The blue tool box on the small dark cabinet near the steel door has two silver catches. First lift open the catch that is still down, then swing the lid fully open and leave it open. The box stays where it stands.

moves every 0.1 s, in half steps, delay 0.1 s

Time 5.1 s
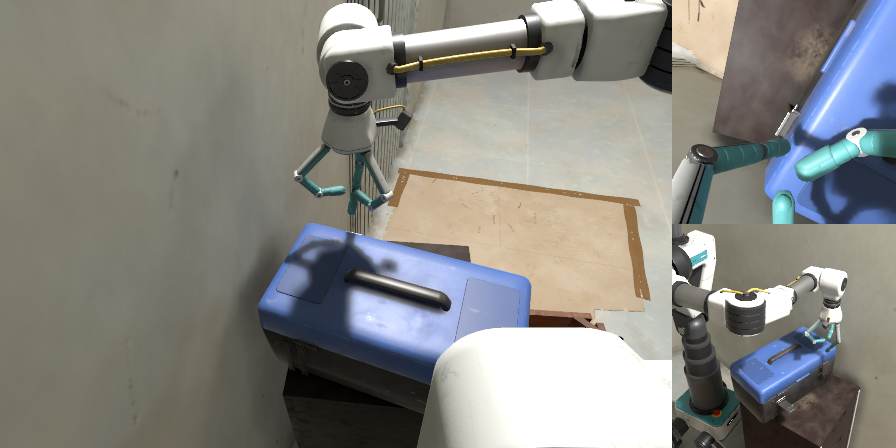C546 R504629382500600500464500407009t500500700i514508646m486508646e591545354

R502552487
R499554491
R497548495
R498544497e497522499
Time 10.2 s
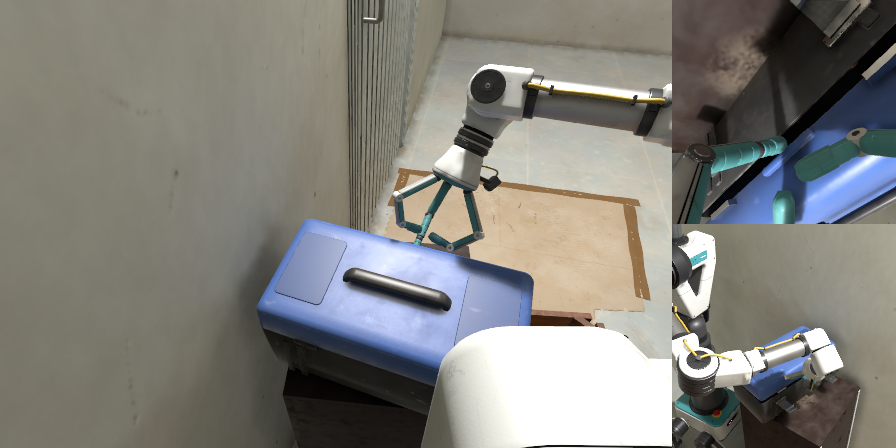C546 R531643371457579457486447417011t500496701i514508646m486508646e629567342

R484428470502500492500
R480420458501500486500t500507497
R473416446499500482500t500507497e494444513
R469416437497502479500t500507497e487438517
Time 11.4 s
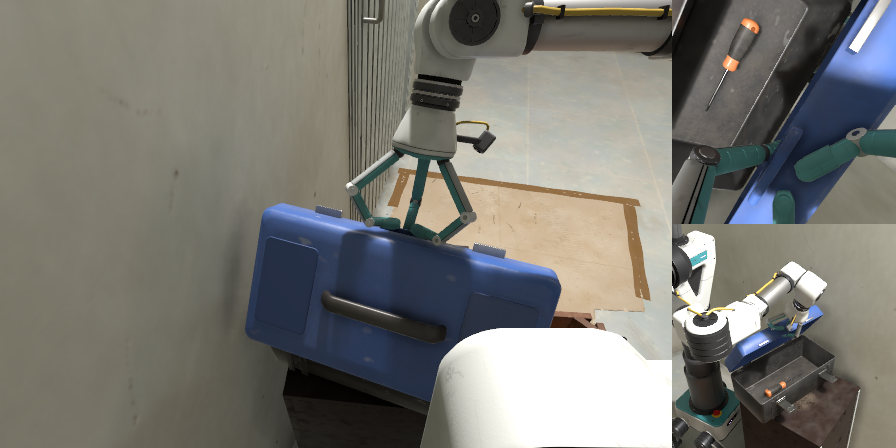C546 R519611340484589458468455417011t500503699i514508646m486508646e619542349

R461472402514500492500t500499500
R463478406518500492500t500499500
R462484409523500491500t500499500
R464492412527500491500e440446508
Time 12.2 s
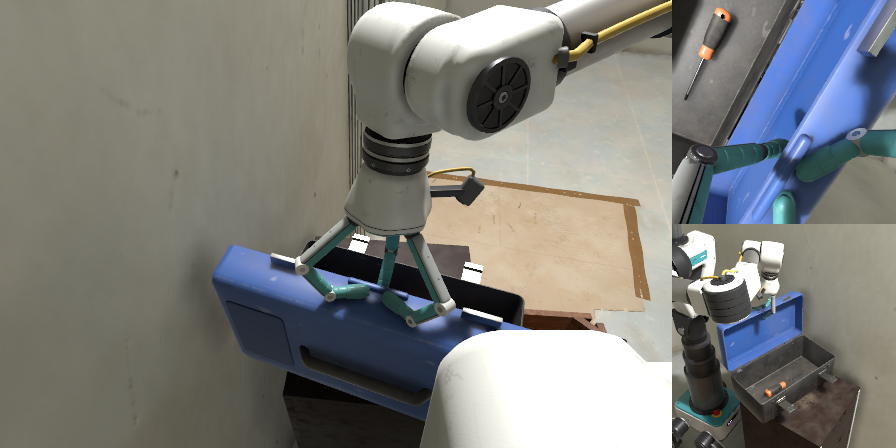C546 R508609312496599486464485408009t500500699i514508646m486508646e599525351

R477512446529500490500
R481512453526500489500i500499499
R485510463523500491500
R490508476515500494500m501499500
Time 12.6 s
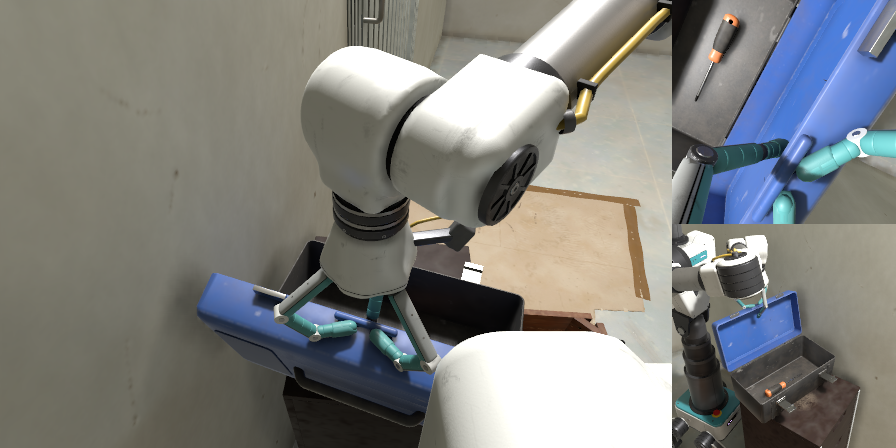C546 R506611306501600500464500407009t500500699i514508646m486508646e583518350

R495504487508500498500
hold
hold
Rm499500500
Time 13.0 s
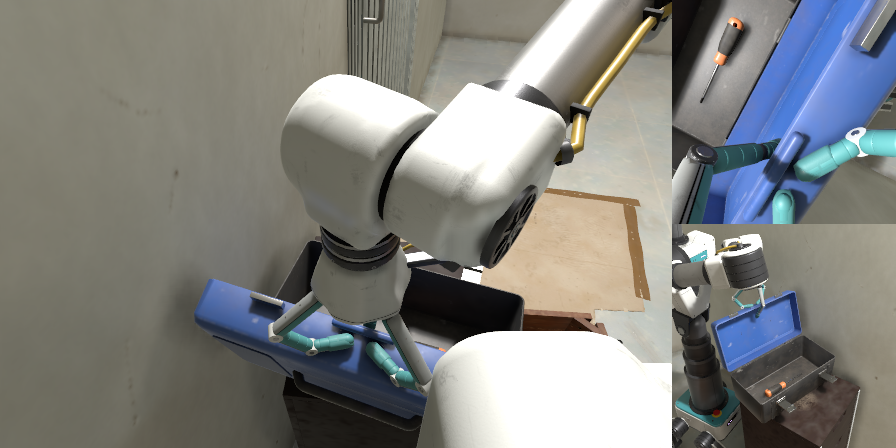C546 R506611305502600503464504407009t500500699i514508645m486507646e580517349

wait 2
R497484502
R498468508
R503448521
R510434533
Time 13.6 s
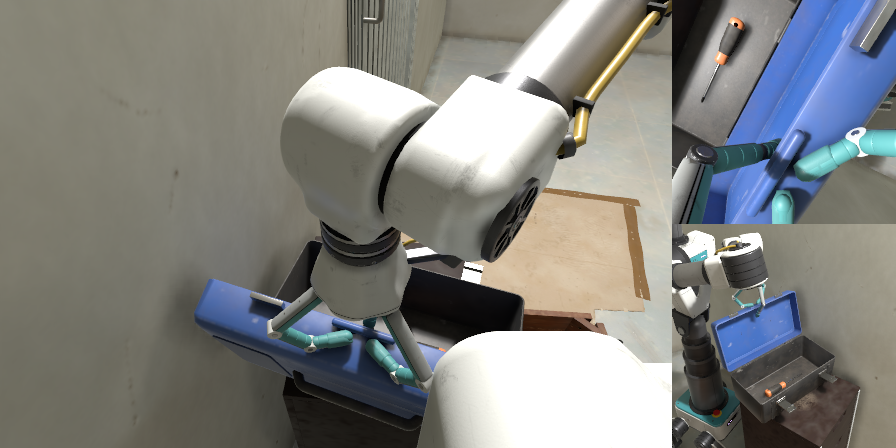C546 R505609306502600503464503407009t500500699i514508645m486507646e582515349

R518420543e560464488
R525410550e572460485
R532400551498500501500e579462481
R539396547e584468481
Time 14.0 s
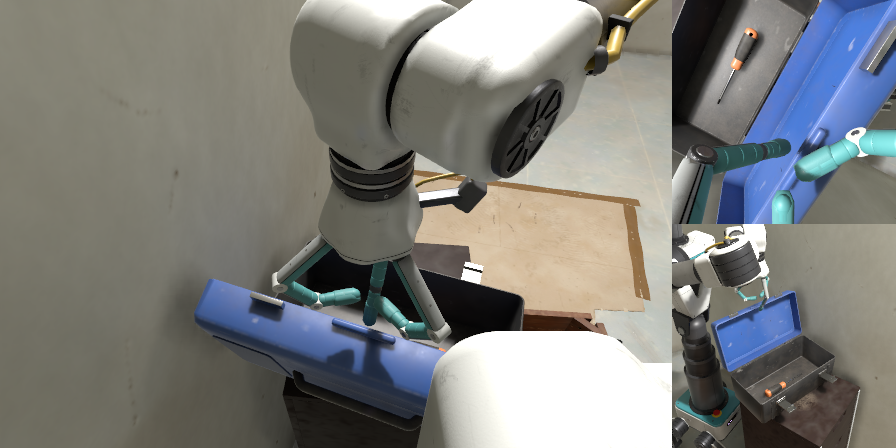C546 R509596314501600503464503407009t500500699i514508645m486507646e592509347

R543396544497498502500e581468475
R544400539e572474476
R537412534497500499500e561476478
R529430525497500499500
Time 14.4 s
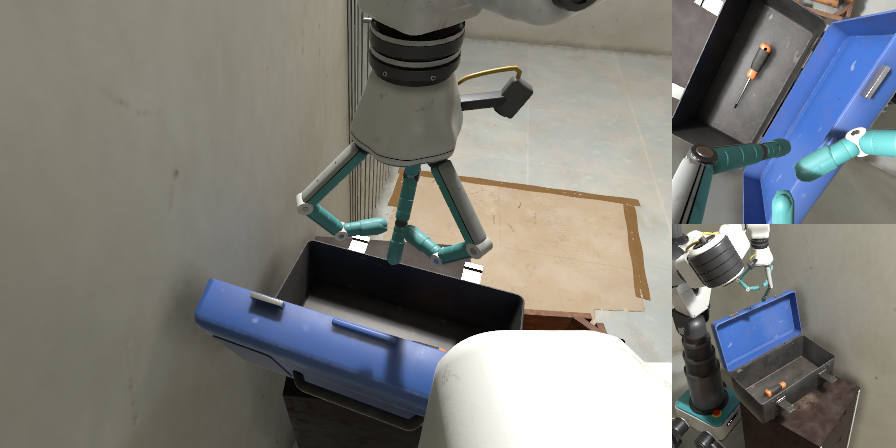C546 R516578322500600501465501406009t500500699i514508645m486507646e605504343

R516456516
hold
hold
hold
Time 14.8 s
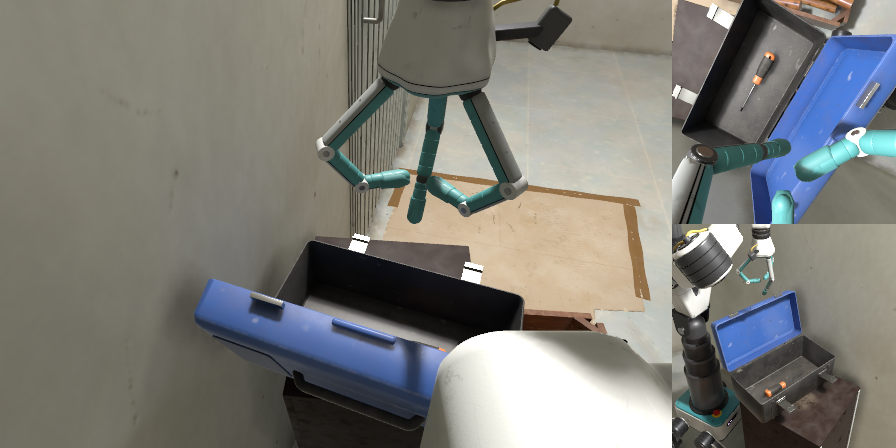C546 R519572324500600500465500406009t500500699i514508645m486507646e608503342

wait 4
R496498498
hold
hold
Rt500495502i502501506m499501506
Rt500472507i513508528m488508528
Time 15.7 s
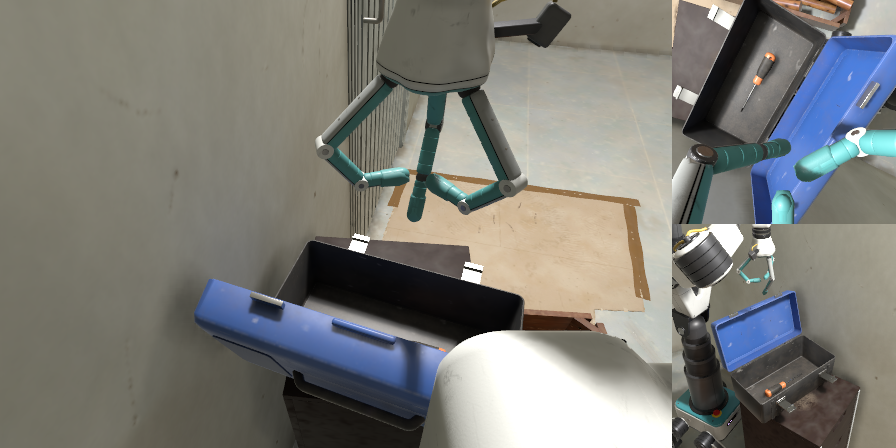C546 R519572324500600500465500406013t500497701i515508650m485508650e608503342

Rt500442507i539523549m462523548
Rt500431503i555532544m445532544
Rt500443495i547527523m453527523
Rt500461492
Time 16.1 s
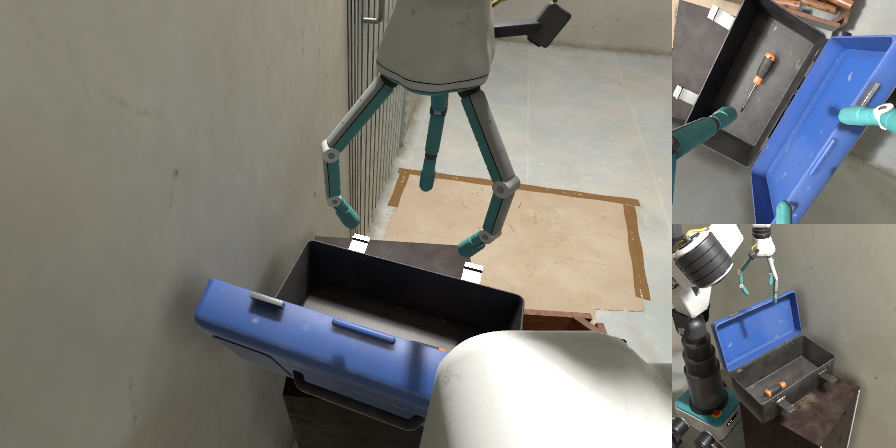C546 R519572324500600500465500406146t500424706i570541700m430541700e608503342

Ri513508500m486508500
Rm492504499
hold
hold
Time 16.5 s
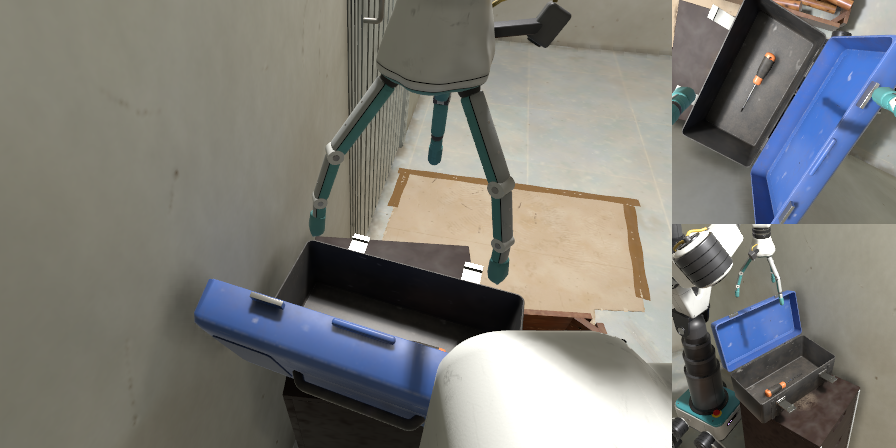C546 R519572324500600500465500406175t500404700i583548700m417548699e608503342

hold
hold
hold
hold
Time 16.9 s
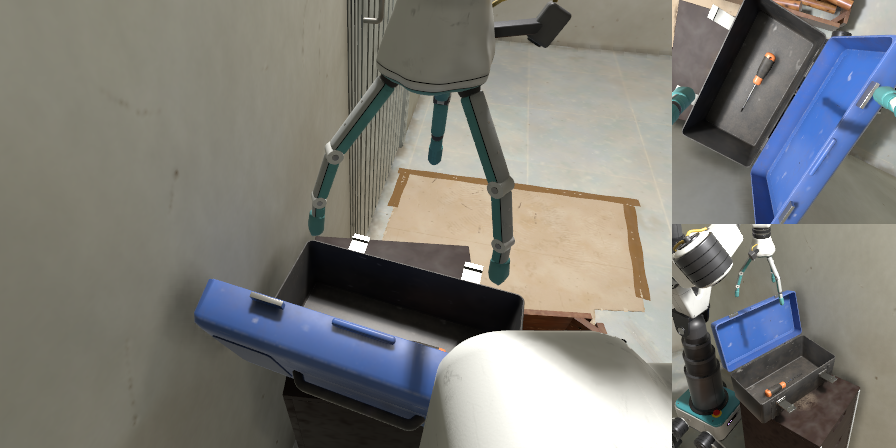C546 R519572324500600500465500406175t500404700i584548700m416548699e608503342

hold
hold
hold
hold
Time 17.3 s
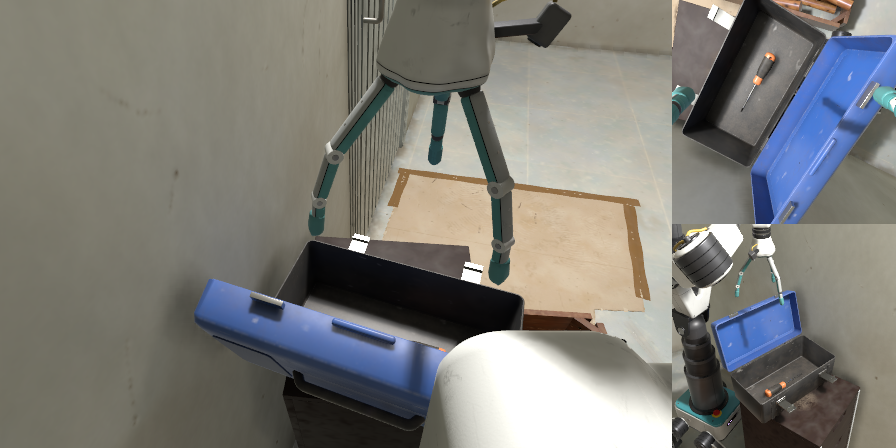C546 R519572324500600500465500406175t500404700i584548700m416548699e608503342

done
